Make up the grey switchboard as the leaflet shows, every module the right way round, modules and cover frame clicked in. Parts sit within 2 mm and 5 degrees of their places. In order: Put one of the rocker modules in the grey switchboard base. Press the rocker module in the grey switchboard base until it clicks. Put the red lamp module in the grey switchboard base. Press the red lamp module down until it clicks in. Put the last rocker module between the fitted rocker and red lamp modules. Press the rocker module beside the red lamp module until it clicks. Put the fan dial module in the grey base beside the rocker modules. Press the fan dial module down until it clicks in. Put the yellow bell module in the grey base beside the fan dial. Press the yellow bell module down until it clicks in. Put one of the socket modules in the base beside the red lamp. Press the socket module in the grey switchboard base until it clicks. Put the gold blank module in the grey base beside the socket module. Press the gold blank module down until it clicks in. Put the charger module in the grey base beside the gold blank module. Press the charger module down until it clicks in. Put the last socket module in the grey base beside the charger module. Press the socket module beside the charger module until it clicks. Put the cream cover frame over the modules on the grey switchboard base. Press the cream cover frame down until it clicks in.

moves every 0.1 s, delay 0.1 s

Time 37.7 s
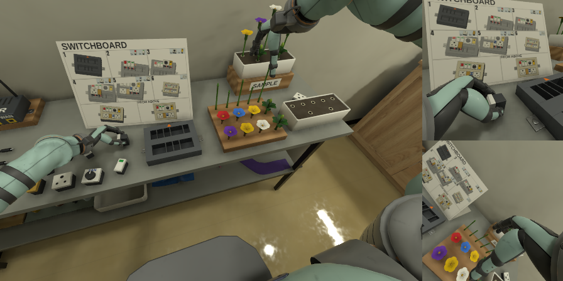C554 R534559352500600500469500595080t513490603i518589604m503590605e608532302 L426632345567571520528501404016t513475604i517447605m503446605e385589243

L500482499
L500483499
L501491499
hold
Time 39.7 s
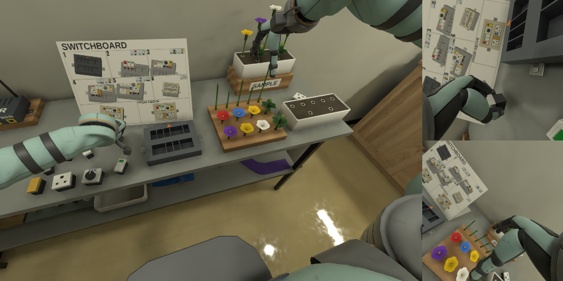C554 R534559353500600500469500595080t513490603i518589604m503590605e608532302 L422629343450586507485500401016t513475604i518447605m503447605e391575263

L501510498503506517500
L500511499502503510500
L500510498
L500507498
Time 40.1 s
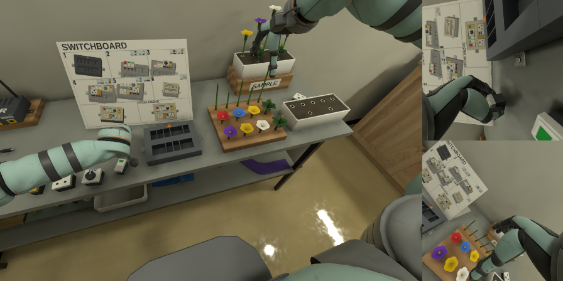C554 R534559353500600500469500595080t513490603i518589604m503590605e608532302 L422634343437577513480500402016t513475604i518447605m503447605e394578264

L500503499500500500500
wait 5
L499498499
hold
hold
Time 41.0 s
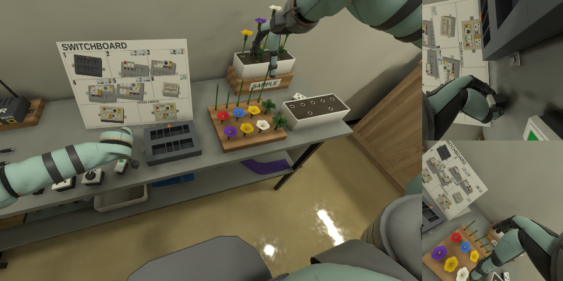C554 R534559353500600500469500595080t513490603i518589604m503590605e608532302 L422635343437577513480500402016t513475604i518447605m503447605e394579264

hold
L499500498
L499502498501501500500
L499502498
L500502499
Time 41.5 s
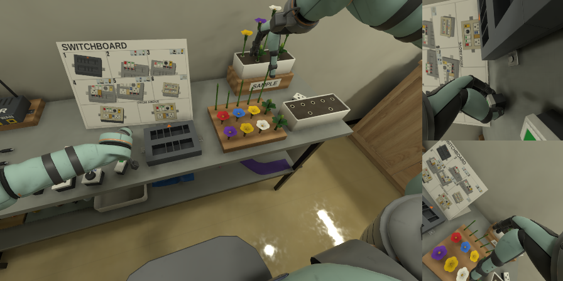C554 R534559353500600500469500595080t513490603i518589604m503590605e608532302 L421636343437577514479500402016t513475604i518447605m503447605e394579264

L500501499
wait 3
Lt501490497i500507498m500503499
Lt499500500i500501500m500501500
Lt500501500i500499500m500499500
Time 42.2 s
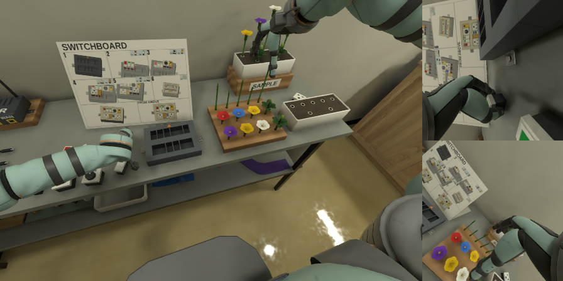C554 R534559353500600500469500595080t513490603i518589604m503590605e608532302 L422637343437577514479500402016t513475604i518447605m503447605e394580264

Lt500501500i500498500m500498500
Lt500501500i500498500m500497500
Lt500502500i500497500m500497500
Lt500507500i500492500m500493500
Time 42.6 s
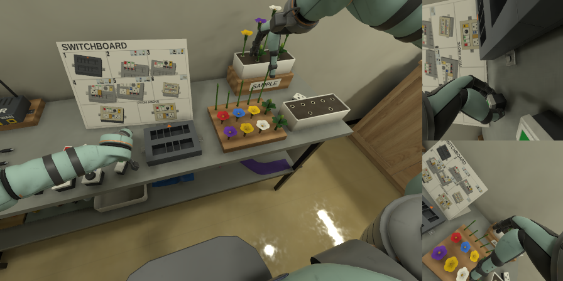C554 R534559353500600500469500595080t513490603i518589604m503590605e608532302 L422637343437577514479500402021t512478604i518445605m503444605e394580264

hold
Lm500495500
hold
Li500499500
hold
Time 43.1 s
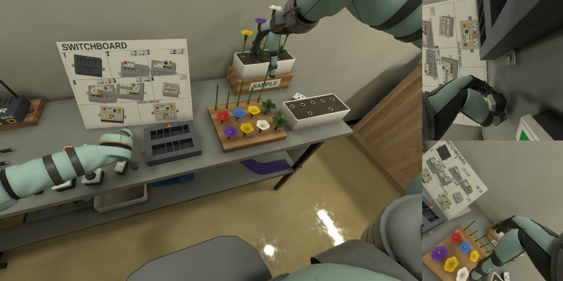C554 R534559353500600500469500595080t513490603i518589604m503590605e608532302 L422637343437577514479500402035t512485604i518437605m503437605e394580264

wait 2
L500487499t500506500i500494500m500494500
L500474499500501500500t500511500i500489500m500489500e494485502
L499462498499507497500e485474498
L499454498498513494500e478466491
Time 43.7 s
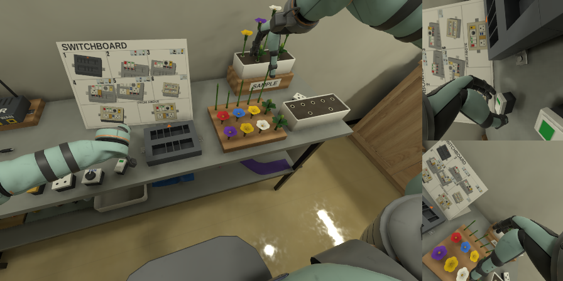C554 R534559353500600500469500595080t513490603i518589604m503590605e608532302 L422630343438577515477500403050t512492604i518429605m503429605e393577264

L501452497497519492500
L505455496495523491500
L513462494494524490500
L521469494494524490500
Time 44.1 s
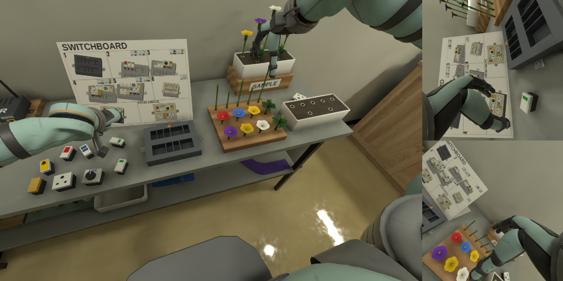C554 R534559353500600500469500595080t513490603i518589604m503590605e609532302 L425609342457586527445499416057t512495604i518426605m503426605e382558258

L527479493493525491500
L531487492492525492500
L533492492491524492500
L533495492490524493500
